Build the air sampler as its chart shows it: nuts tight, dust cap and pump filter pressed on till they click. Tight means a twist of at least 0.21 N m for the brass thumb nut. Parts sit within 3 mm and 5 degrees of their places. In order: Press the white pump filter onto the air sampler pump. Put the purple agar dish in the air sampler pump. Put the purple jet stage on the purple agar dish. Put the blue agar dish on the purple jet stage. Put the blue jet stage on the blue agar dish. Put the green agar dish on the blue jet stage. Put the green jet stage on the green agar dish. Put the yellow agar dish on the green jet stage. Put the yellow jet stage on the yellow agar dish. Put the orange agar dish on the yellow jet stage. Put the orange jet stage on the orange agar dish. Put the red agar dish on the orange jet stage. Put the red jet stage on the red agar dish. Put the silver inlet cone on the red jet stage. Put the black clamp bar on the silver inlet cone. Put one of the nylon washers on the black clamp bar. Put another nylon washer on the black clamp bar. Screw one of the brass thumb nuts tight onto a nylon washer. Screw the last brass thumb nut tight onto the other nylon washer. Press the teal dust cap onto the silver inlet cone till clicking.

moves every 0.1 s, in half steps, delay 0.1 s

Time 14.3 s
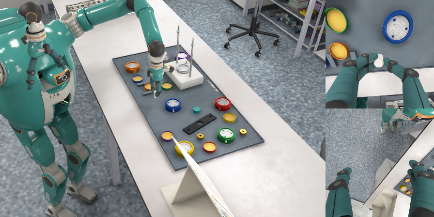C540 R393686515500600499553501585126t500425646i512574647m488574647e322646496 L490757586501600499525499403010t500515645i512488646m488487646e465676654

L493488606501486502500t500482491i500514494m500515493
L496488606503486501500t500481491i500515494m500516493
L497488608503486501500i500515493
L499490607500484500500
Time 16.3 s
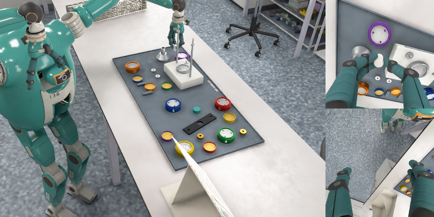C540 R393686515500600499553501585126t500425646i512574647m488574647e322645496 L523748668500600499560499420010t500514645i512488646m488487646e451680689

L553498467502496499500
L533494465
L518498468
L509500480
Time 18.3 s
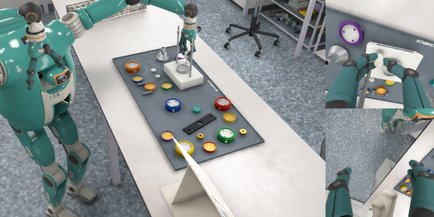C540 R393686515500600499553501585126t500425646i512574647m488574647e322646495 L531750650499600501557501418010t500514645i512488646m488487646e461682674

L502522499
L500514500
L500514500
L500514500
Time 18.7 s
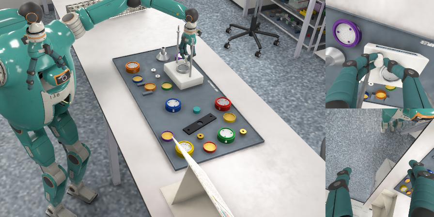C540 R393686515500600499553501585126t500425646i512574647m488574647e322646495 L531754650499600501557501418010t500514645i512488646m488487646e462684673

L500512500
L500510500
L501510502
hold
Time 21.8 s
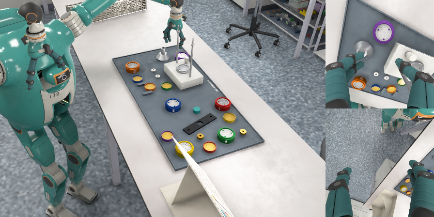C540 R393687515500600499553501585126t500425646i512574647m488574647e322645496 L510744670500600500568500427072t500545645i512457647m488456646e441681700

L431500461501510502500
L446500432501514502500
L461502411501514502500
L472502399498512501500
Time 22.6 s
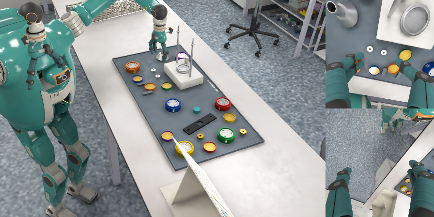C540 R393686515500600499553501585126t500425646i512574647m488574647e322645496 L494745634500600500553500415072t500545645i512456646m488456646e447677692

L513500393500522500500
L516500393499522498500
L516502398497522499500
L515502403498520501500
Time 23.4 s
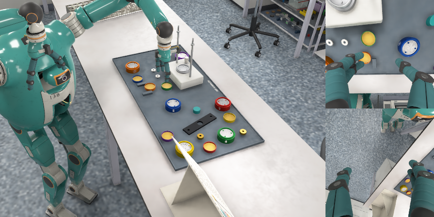C540 R393686515500600499553501585126t500425646i512574647m488574647e322646495 L499745598500600500530500405072t500545645i512456646m488456646e462672662

hold
hold
B501499501
B504496504
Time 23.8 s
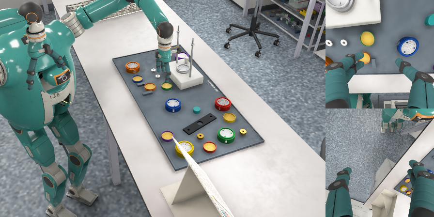C540 R393686515500600499553501585126t500425646i512574647m488574647e323646495 L500745598500600500529500404072t500545645i512456646m488456646e462672662

B511491509
B519484515
L501502494500500500500 B527478521
B533473526
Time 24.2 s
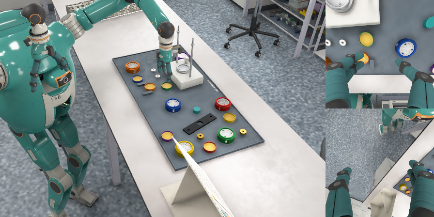C540 R399686508500600499549501587126t500425646i512574647m488574647e330646485 L502745596501600500533500406072t500545645i512456646m488456646e462672657

B537470530
B539468532
B540468532
B539469530
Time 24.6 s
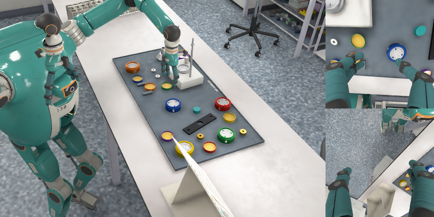C540 R415686492500600499541501591126t500425646i512574647m488574647e348646463 L509745589501600500542500409072t500545645i512456646m488456646e463672647

B535471528
B530475525
B525480520
R496498505500500500500 B518485514
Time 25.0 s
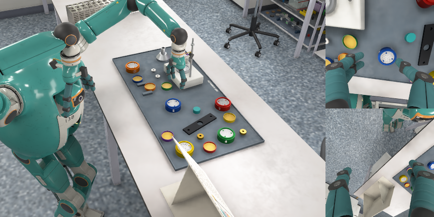C540 R429687480500600499534501594126t500425646i512574647m488574647e364646446 L515745584500600500549500413072t500545645i512456646m488456646e465672639

B509492508
hold
hold
hold
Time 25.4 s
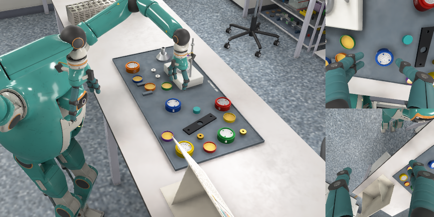C540 R431686479500600499532501595126t500425646i512574647m488574647e367646443 L516745584501600500550500414072t500545645i512456646m488456646e465672637

hold
hold
hold
hold
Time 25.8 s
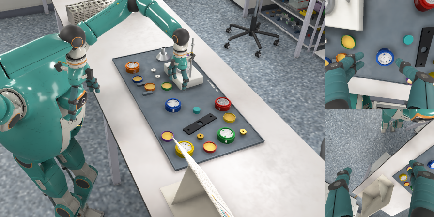C540 R432687478500600499532501595126t500425646i512574647m488574647e367646443 L516745584500600500550500414072t500545645i512456646m488456646e465672637

hold
hold
hold
L496504486500502500500
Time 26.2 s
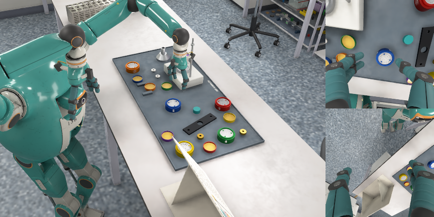C540 R431686478500600499532501595126t500425646i512574647m488574647e367646443 L516745584500600500550500414072t500545645i512456646m488456646e465672637

L492508468500506500500
L484514444500508500500
L479520426500510500500
L476524413500514500500
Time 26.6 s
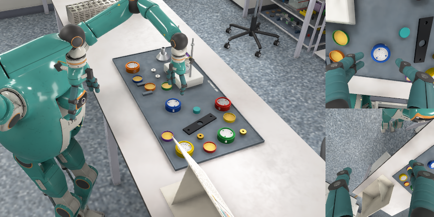C540 R431686478500600499532501595126t500425646i512574647m488574647e367646443 L513748572500600500545500411072t500545645i512456646m488456646e468672631

L476524409500514500500
L473524408500514500500e522500430
L475524407498514501500
L475524407498514501500
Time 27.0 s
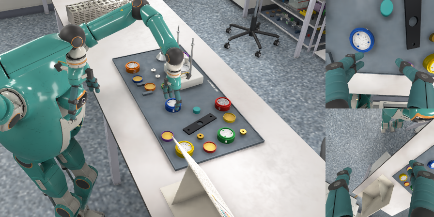C540 R431686478500600499532501595126t500425646i512574647m488574647e367646443 L507753552500600500535500406072t500545645i512456646m488456646e473673616

L474526410500514500500
L475524412500514500500
L478522419498512501500
L482516438498510501500
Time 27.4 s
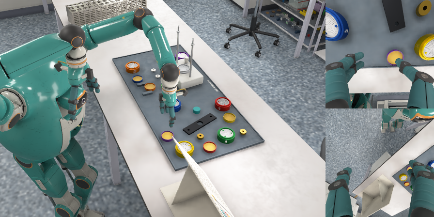C540 R431686478500600499532501595126t500425646i512574647m488574647e367646443 L502758533500600500525501403072t500545645i512456646m488456646e476677600

L489512460499506498500
L496504482
L499500494500502500500
L500500500
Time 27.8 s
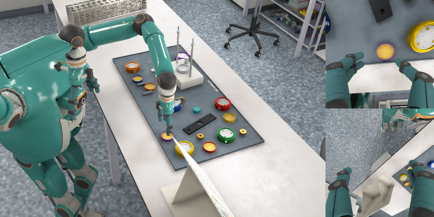C540 R431686478500600499532501595126t500425646i512574647m488574647e367646443 L500760527500600500522500402072t500545645i512456646m488456646e477678595

hold
hold
hold
L506508491e498500489
L511516484497498499500
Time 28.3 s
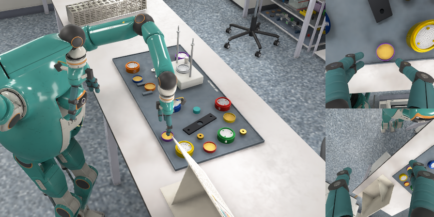C540 R431686478500600499532501595126t500425646i512574647m488574647e367646443 L500760527500600500522500402072t500545645i512456646m488456646e477679594

L510526482
L509534487
L506534494
L501530497
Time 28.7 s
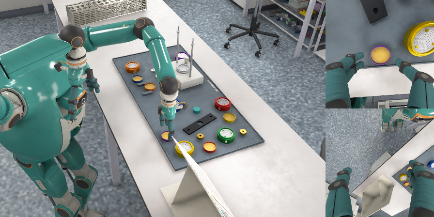C540 R431686478500600499532501595126t500425646i512574647m488574647e367646443 L503766524500600499523499403072t500545645i512456646m488456646e477683590

L502520499
L500512500
L500506500
hold
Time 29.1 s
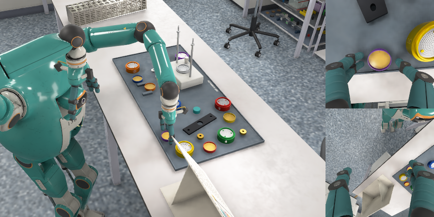C540 R431686478500600499532501595126t500425646i512574647m488574647e367646443 L503770524500600499523499403072t500545645i512456646m488456646e478685590

hold
hold
Lt500491500i500508500m500509500
L500500500500502500500t500488500i500512500m500512500
Lt500488500i500512500m500512500
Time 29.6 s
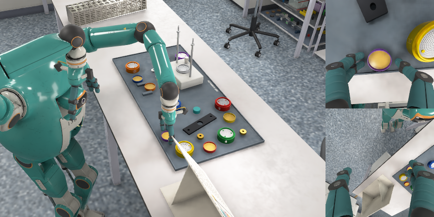C540 R431686478500600499532501595126t500425646i512574647m488574647e367646443 L503770524500600499522499402060t500539645i512462647m488462646e478685590

L500500500500500500500t500489500i500512500m500512500
Lt500497500i500502500m500502500
Lt500495499i500503499m500503500
Lt500494498i500503499m500503499
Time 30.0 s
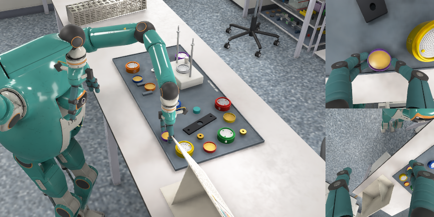C540 R431686478500600499532501595126t500425646i512574647m488574647e367646443 L503770524500600499522499402050t500534646i512467647m488467647e478685590

L500498500t500492498i500506499m500506499
L500486507500498500500
L502470518
L502454541500496500500
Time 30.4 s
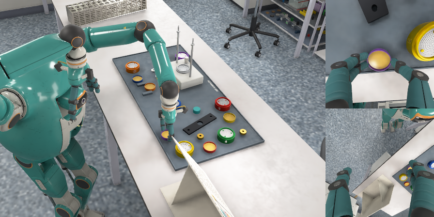C540 R431686478500600499532501595126t500425646i512574647m488574647e367646443 L503767525500600499523499403049t500533645i512467647m488467647e478683592

L503448564500494500500
L505456584500492500500
L507470597500492500500e486472587
L505480603501492502500e480474588
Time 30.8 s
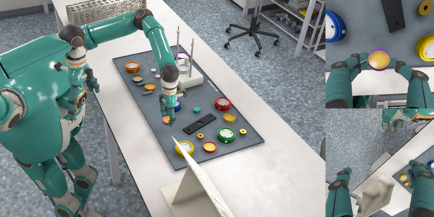C540 R431686478500600499532501595126t500425646i512574647m488574647e367646443 L504758543501600499528499404048t500533645i512467647m488467647e475675609

L504484604501490502500
L506488605501490502500
L507492606501490502500
L506492605500492500500
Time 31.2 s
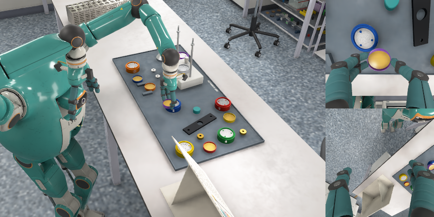C540 R431686478500600499532501595126t500425646i512574647m488574647e367646443 L505755566500600499535499406048t500533645i512467647m488467647e469673629

L506492605502492499500
L505492606503490501500
L505492606501490502500e455500568
L506492605500492500500
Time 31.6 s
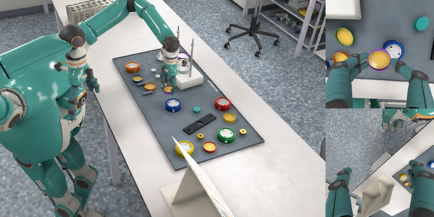C540 R431686478500600499532501595126t500425646i512574647m488574647e367646443 L507753589500600499542499409048t500533645i512467647m488467647e460674646

L508492603500492500500
L509494601503492501500
L511492597503492501500
L516492596500488500500
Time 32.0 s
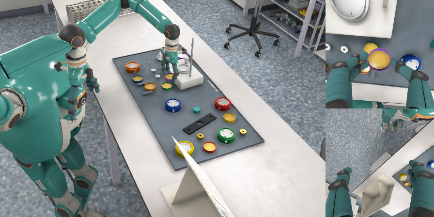C540 R431686478500600499532501595126t500425646i512574647m488574647e367646443 L509752612500600499547499412048t500533645i512467647m488467647e451677658

L520494596500482500500
L525496581500474500500
L528496563503470501500
L527498540503468501500
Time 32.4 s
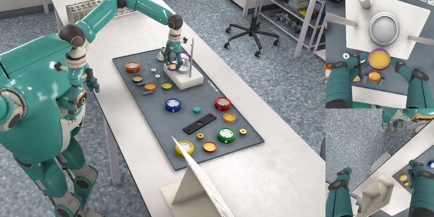C540 R431686479500600499532501595126t500425646i512574647m488574647e367646443 L514751630500600499562499422048t500533645i512467647m488467647e447679662

L523500521502468499500e510494489
L519500512502470499500
L519498507502474499500
L518500506500474500500
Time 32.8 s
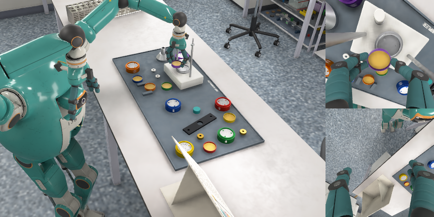C540 R431686478500600499532501595126t500425646i512574647m488574647e367646443 L518750634500600500578500438048t500533645i512467647m488467647e449679660

L518500503500474500500
L518500503500472500500
L520500502500470500500
L520500502500470500500
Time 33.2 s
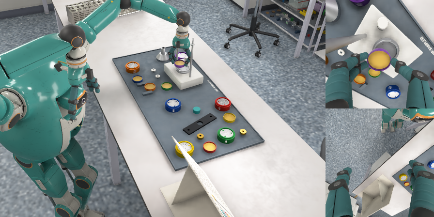C540 R431686478500600499532501595126t500425646i512574647m488574647e367646443 L522750634500600500590500456048t500533645i512467647m488467647e452679657

L519502500502470499500
L516500499502476499500
L511500498501484502500
L504500500500492500500
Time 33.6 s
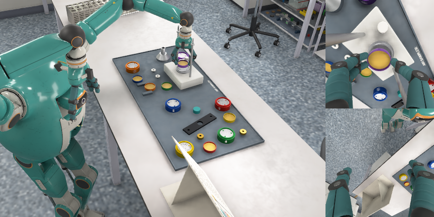C540 R431686478500600499532501595126t500425646i512574647m488574647e367646443 L526750634500600500596500473048t500533645i512467647m488467647e455679655

hold
L500500500500500500500
hold
L500500500
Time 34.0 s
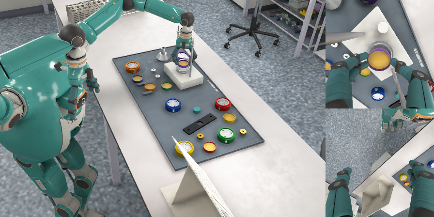C540 R431686478500600499532501595126t500425646i512574647m488574647e367646443 L526751634500600500597500474048t500533645i512467647m488467647e455679655

hold
L501508502498500501500
L504516502497500502500
L504518502
L501514502
